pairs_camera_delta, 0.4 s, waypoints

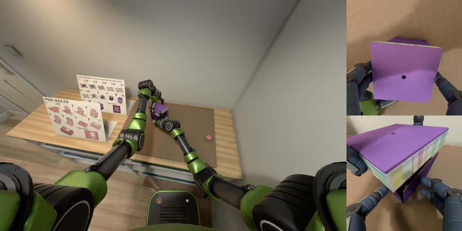R -104 28 929, -14 -21 97, 98 -14 11, 60, tips 0 -39 145, 12 38 147, -12 38 147. L -120 -54 913, 4 75 66, 57 -56 60, 102, tips 0 59 145, 12 -60 147, -12 -59 147. Base. Head 0 52. Camera 807, 0 -62 -79

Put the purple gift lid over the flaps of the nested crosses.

R: position x=+0 y=-2 z=+2 rotation rx=+0.1 ry=-0.1 rz=-0.1 grip=+1 thumb thumb_x=+0 thumb_y=+0 thumb_z=+0 index index_x=+0 index_y=+0 index_z=+0 middle middle_x=+0 middle_y=+1 middle_z=+0 | L: position x=+1 y=+6 z=-2 rotation rx=+2.5 ry=-0.4 rz=+0.3 grip=-15 thumb thumb_x=+0 thumb_y=-9 thumb_z=+1 index index_x=+0 index_y=+8 index_z=+1 middle middle_x=+0 middle_y=+9 middle_z=+1 | base forward=+0 left=+0 turn_left=+0.0
